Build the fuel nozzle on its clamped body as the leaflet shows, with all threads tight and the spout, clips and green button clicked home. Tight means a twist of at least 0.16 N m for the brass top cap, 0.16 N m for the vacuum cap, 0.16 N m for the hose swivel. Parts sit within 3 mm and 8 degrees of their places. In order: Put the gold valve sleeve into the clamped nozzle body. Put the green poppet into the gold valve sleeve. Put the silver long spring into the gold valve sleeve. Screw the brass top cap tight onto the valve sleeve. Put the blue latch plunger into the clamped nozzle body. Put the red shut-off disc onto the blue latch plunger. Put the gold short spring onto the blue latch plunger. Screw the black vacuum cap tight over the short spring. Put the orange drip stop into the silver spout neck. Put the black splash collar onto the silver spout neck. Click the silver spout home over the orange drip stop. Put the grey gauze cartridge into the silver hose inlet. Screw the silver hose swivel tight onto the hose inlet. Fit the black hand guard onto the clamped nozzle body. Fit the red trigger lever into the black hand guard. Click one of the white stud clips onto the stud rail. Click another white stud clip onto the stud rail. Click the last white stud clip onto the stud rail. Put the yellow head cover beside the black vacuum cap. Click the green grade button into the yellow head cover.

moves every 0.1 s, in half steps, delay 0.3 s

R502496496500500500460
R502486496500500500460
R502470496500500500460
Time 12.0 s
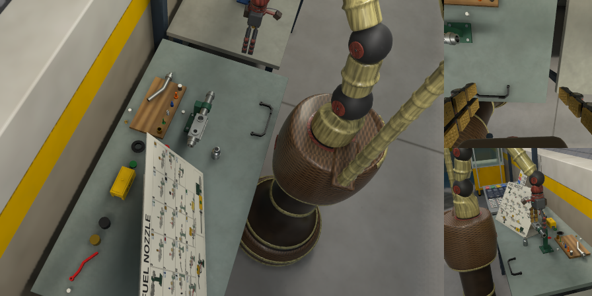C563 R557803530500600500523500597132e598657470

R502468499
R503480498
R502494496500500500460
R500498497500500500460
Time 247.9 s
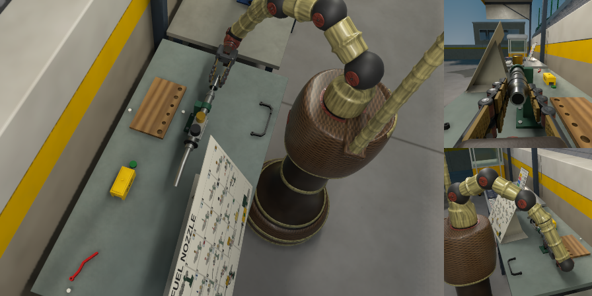C563 R526846509469501405405496530035e582755534

hold
R501498489496500501500
R498500481492500503500
R496504475488500504500
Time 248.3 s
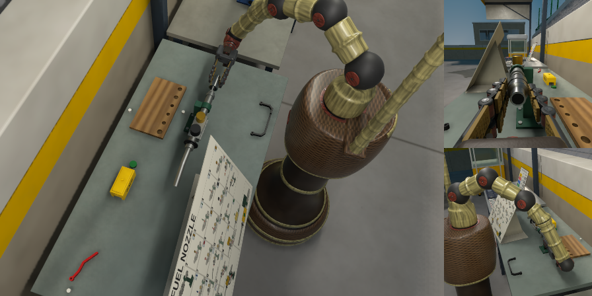C563 R526847510470501405405497530035e581756534

R494504476486500505500
R497504480488500504500
R496502482490500503500
R498500484
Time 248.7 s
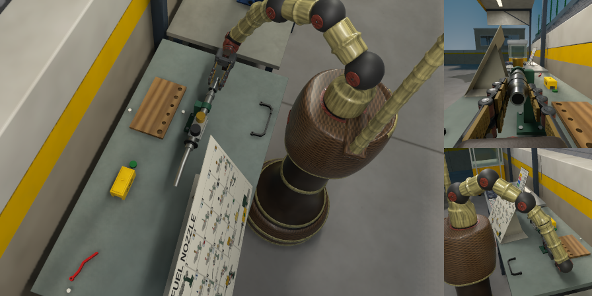C563 R525848506470493405405497530035e580761532

R499498486
R498492491
R501488494
R502486496507500499500
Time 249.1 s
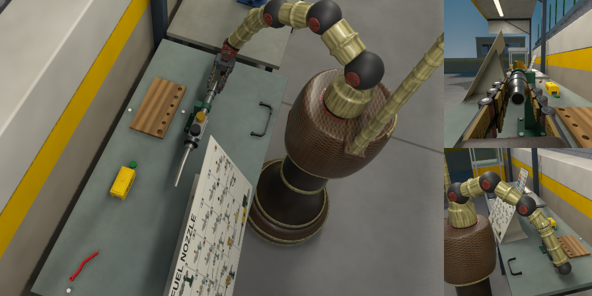C563 R524849503470488405405497530035e579765531

R501486494516500495500
R499486493518500494500
R499490488514500495500
R499496488506500498500
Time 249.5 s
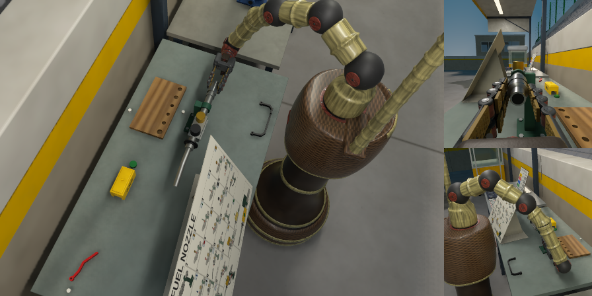C563 R524847503470494405405497531035e579759531

hold
hold
R501496494484500454490
R501496494469500408500
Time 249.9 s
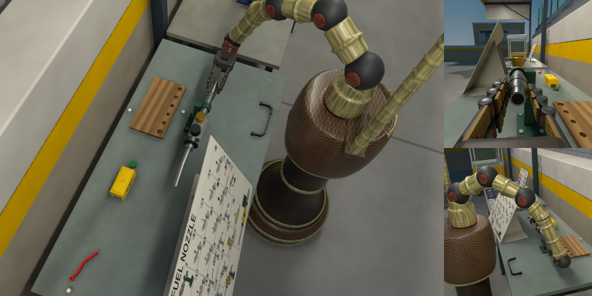C563 R524847502469500405405497530035e579754530

R501496494458500381500
R501496494458500378500
R499496493458500378500
R498496494458500378500
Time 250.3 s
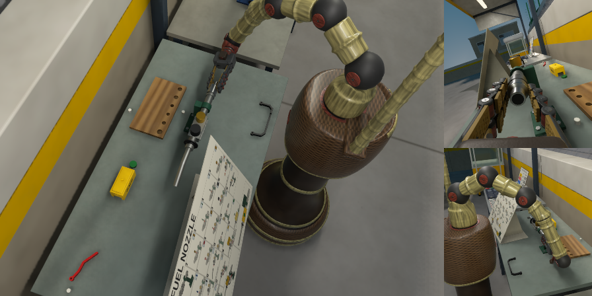C563 R524847502470501405412538528035e578753531

R498496494458500378500
R498496494458500378500
R498496494458500378500
R498498494458500378500
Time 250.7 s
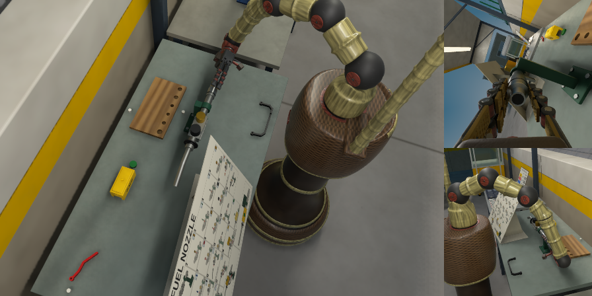C563 R524847502470500405483598506035e576752533

R498498494458500378500
R498498494460500377500
R498498494460500377500
R499498493460500377500
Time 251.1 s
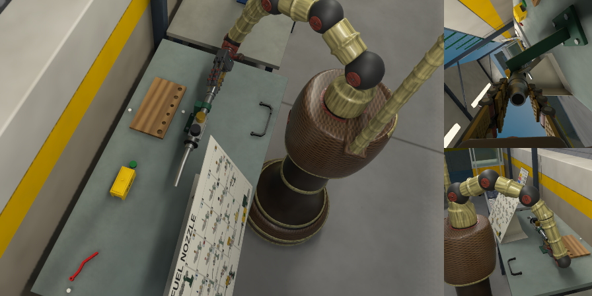C563 R524847501470500405562576480035e574751535

R499498493461500378500
R499498493461500378500
R499498493458500378500
R499498493458500378500
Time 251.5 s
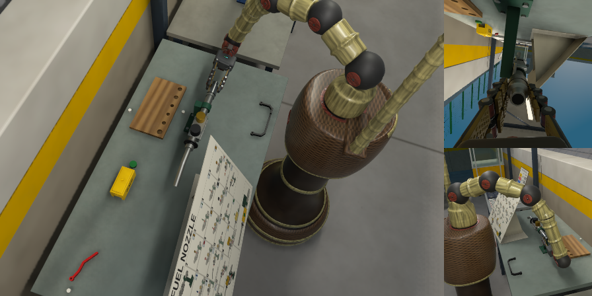C563 R524846501470500405595497470035e573750536

R499498493458500378500
R499498493458500378500
R499498493458500378500
R499498493458500378500
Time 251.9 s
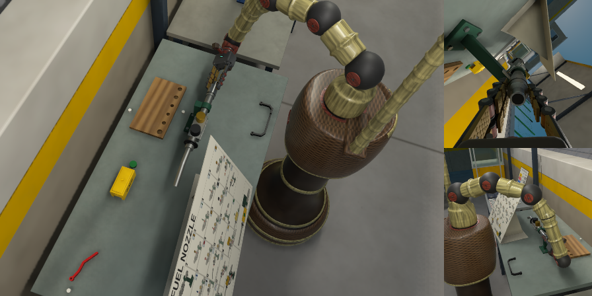C563 R524846501470500405566428479035e573749536

R499498493458500378500
R499498493458500378500
R499498493460500377500
R499498493460500384500
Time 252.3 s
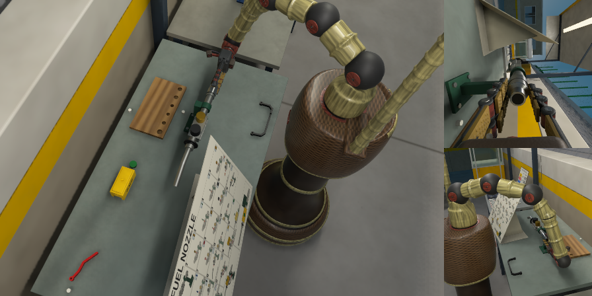C563 R524847501470500405478403507035e572749537

R501498494474500424500
R501496494490500467500
hold
hold
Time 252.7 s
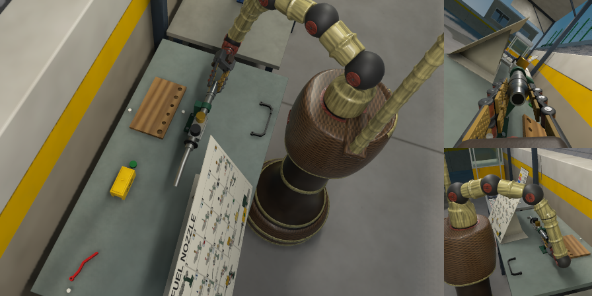C563 R524847501470500405419447526035e571749538

R501498494500500500511
hold
hold
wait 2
R501496494
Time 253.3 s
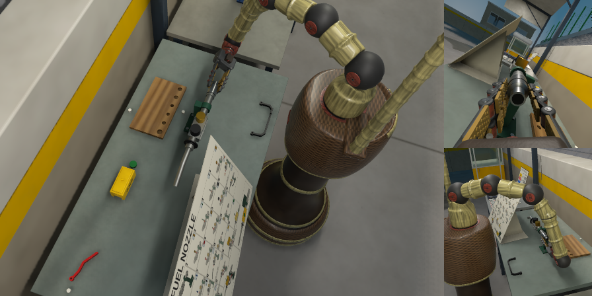C563 R524847501470500405418449526035e571749538

hold
hold
R503498498503500508500
R503498498516500546500
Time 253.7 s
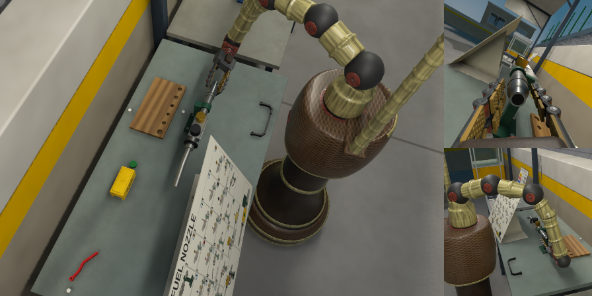C563 R524847501470500405418449526046e571749538

R502498499532500589500
R500496497541500615500
R500496497543500621500
R502496496542498622500
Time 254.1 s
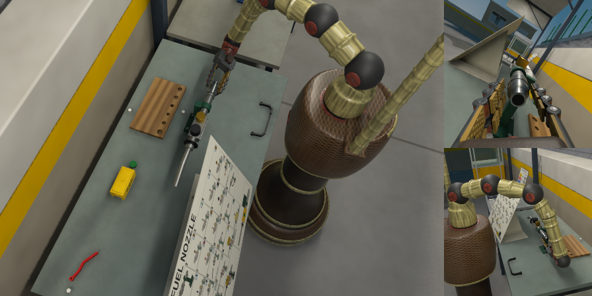C563 R524847501470500405430432522046e572749537

R503496498541498621500
R502496499541500621500
R502496499542500622500
R502498496542500622500
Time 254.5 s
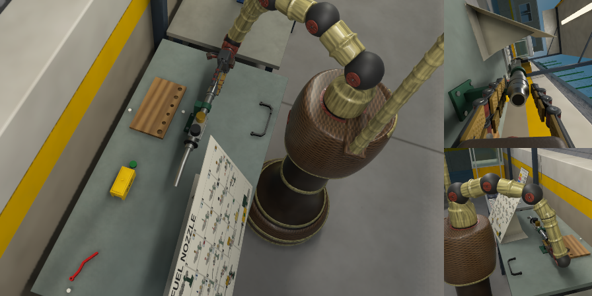C563 R524847501470501405506400498046e572749537

R500496497543500621500
R502498496541500621500
R502496499542500622500
R503498498541500621500
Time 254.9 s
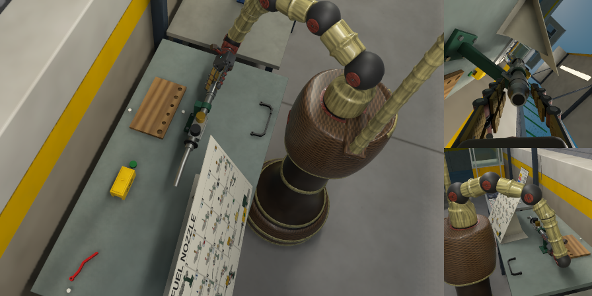C563 R524847501470500405578442475046e573750536

R502496499543500621500
R502496496542500619500
R500496497543500621500
R500496497542498622500
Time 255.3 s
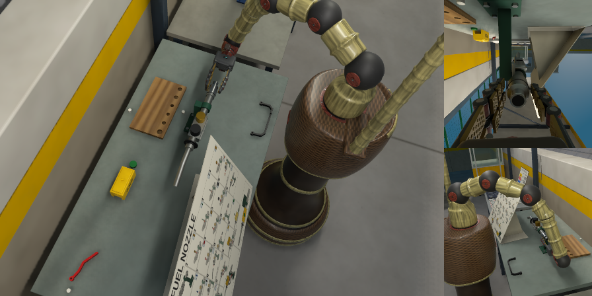C563 R524847501469500405592527471046e574751535

R502496499542498622500
R503498498541500621500
R503498498541500621500
R500496497543500621500
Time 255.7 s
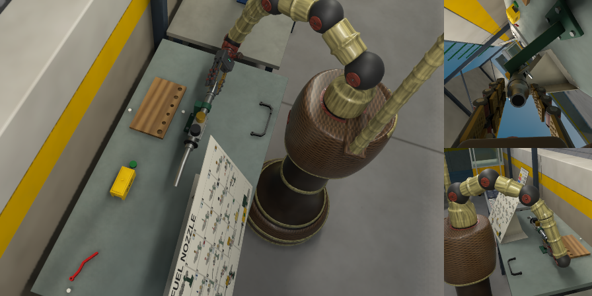C563 R524847501470500405538592489046e575751533

R500496497543500621500
R500496497541500621500
R502496499541500621500e502512496
R502496499541500621500
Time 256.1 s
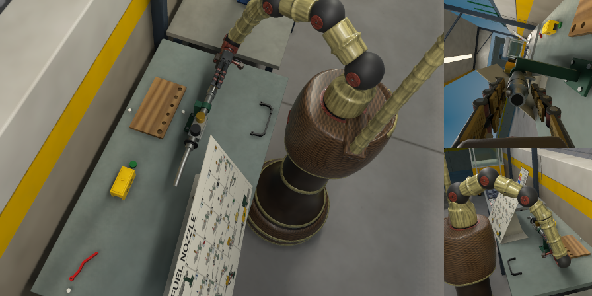C563 R524847501470500405465593511046e576752532

R503496498540500613479
R502498496526500573500
R500496497512500531500
hold
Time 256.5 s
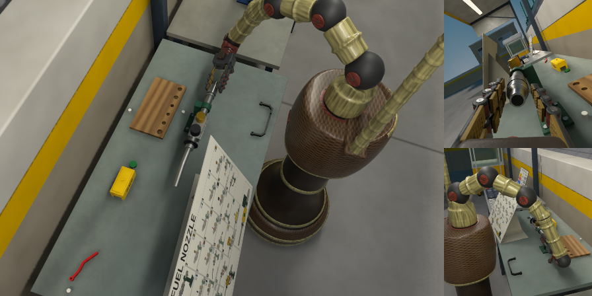C563 R524847501470500405407520529046e578754530

hold
hold
hold
hold
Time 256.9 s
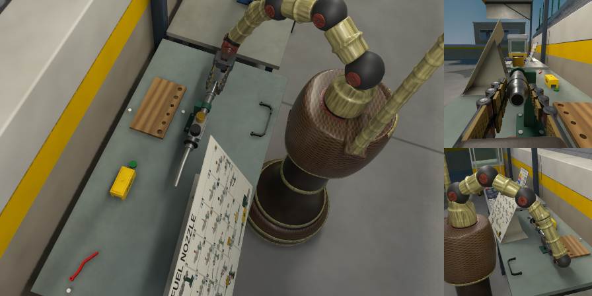C563 R524847501470501405405496530036e578754530

hold
hold
hold
hold
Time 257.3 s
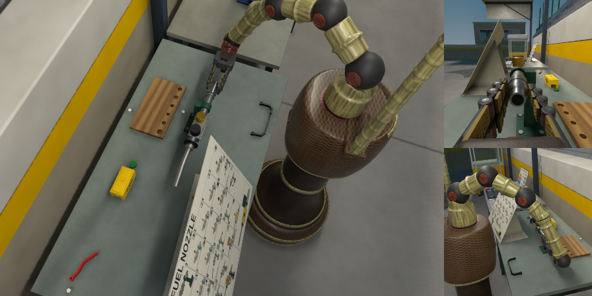C563 R524847501470501405405496530035e578754530

R500498497486500455500
R500498497470500412500
R500498497463500387500
R500496497462500385500
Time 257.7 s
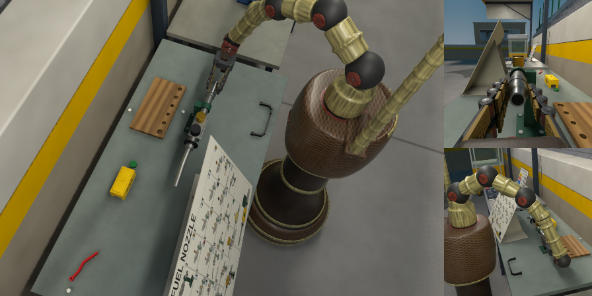C563 R524847501470501405405497530035e578754530

R500496497460502384500
R500496497460502384500
R500498497460502384500
R500498497462500383500
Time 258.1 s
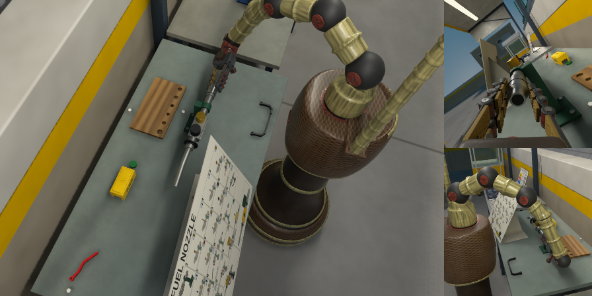C563 R524847501470500405432570521035e576752532

R500498497462500383500
R500498497463500384500
R500498497463502384500
R500498497463500384500
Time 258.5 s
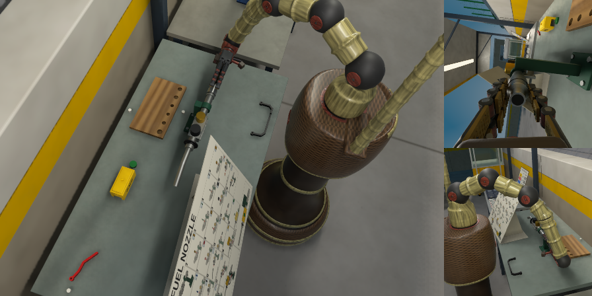C563 R524847501470500405505600498035e575752534

R500498497462500383500
R500498497462500383500
R500498497462500383500
R500498497463498384500
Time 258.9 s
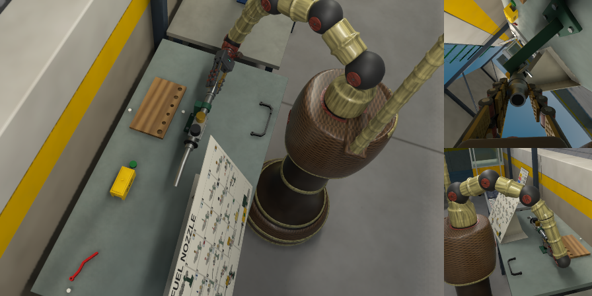C563 R524847501470499405574563476035e574751535

R500498497463498384500
R500498497462498383500
R500498497460500384500
R500498497460500384500
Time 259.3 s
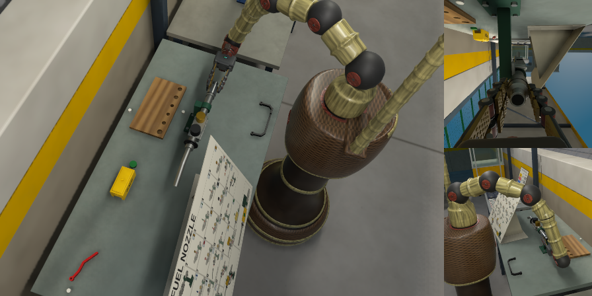C563 R524847501469500405595494469035e573750536

R500498497460500384500
R500498497460500384500
R502498496460500384500
R502498496460500384500
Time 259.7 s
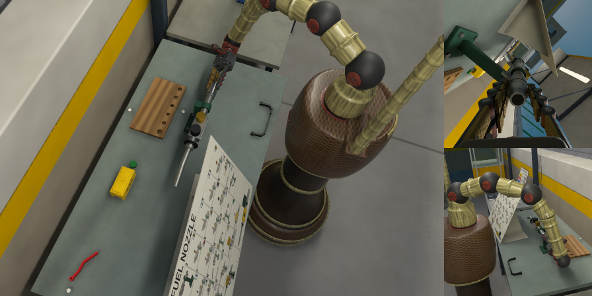C563 R524846501469500405551415483035e572749537

R502498496460500384500
R502498496462500385500
R502498496462500385500
R502498496463500394500
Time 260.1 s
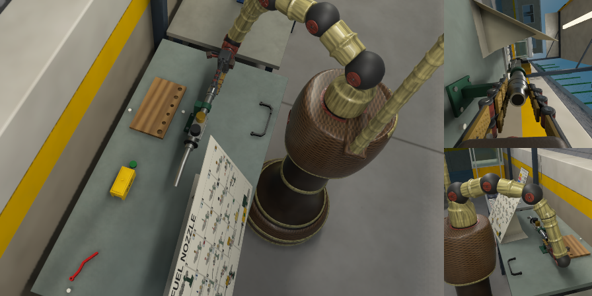C563 R524847501470501405473404508035e571749537

R502498496476500430500
R502498496489500470500
hold
hold
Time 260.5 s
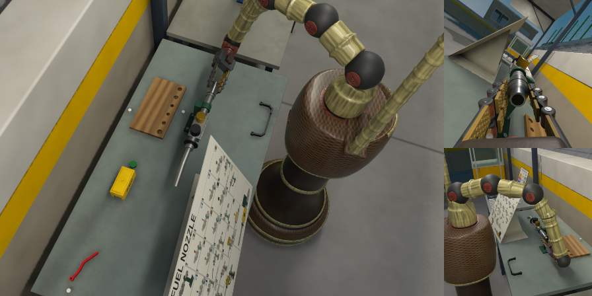C563 R524847501470500405416453527035e571749538

R502498496501500502511
hold
hold
hold
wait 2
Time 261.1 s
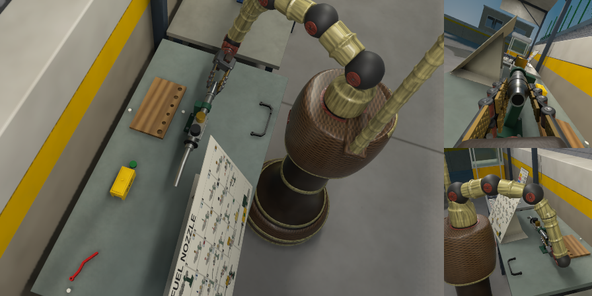C563 R524847501470500405413459527035e571749538

hold
hold
R502496499503500508500
R502496499516500543500
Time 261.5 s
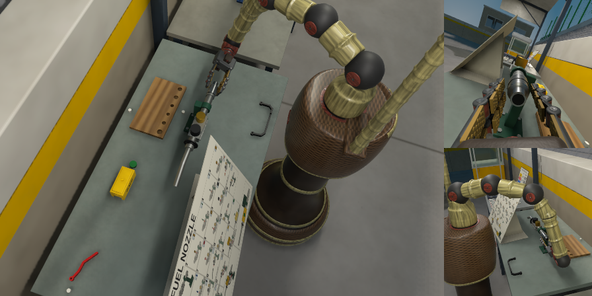C563 R524847500470501405413459527046e571749537

R502496499528500585500
R500496497538500610500
R502498496538500615500
R500496497541500615500
R503496498540500613500
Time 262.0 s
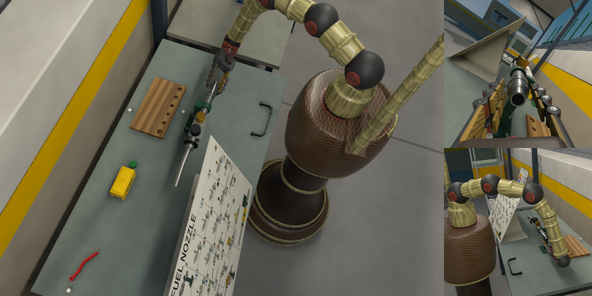C563 R524847501470500405436426520046e571749537

R502496499540500613500
R503498498538498615500
R502496496540498616500
R502496496540500616500
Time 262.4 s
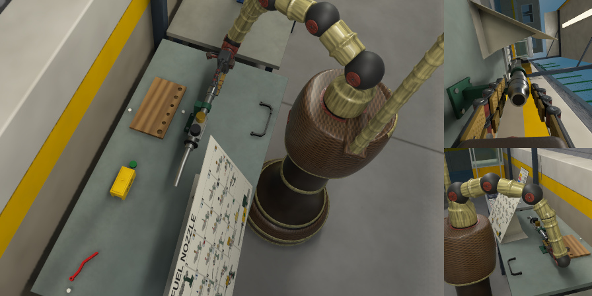C563 R523847501469501405510401496046e572749537

R500496497538500615500
R503498498540500613500
R502496499540500613500
R503496498538500615500
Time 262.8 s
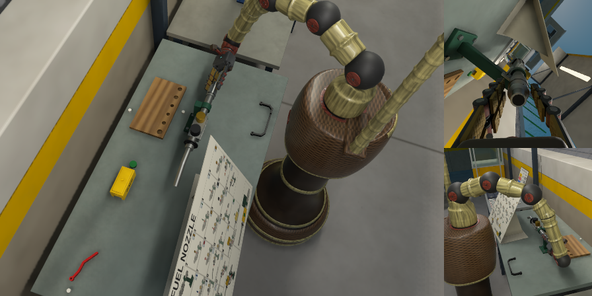C563 R524847500470500405578442475046e573750536

R500496497538498615500
R500498497538500615500
R500498497540500613500
R503498498541500615500
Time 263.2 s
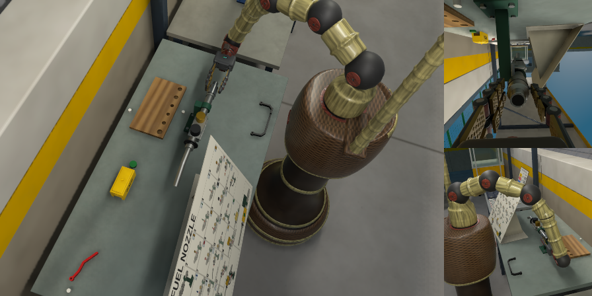C563 R524847501470500405593522470046e574750535

R502494499541500615500
R503496498538500615500
R500496497538500615500
R500498497538500615500
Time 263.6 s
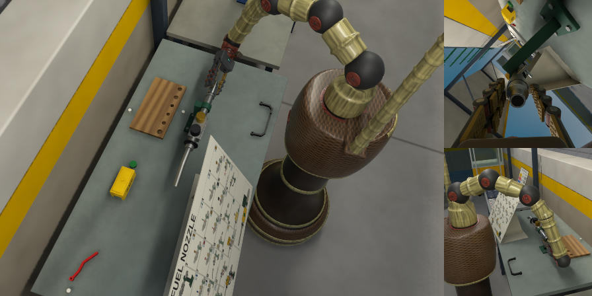C563 R524847501470501405546588486046e575751533

R500496497541500615500
R503498498540500613500e500508497
R502496499540500613500
R502496499538500615500
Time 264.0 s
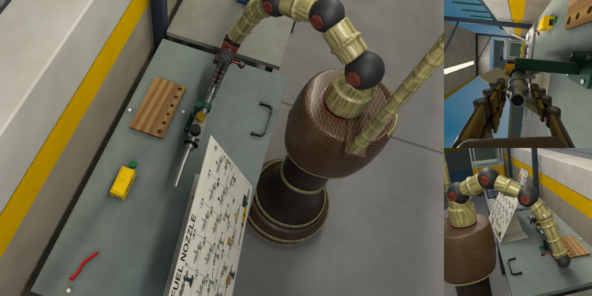C563 R523847501470500405478597507046e576752532

R500496497540500616500
R502496496538500607479
R502496496526500569500
R502496499511500530500
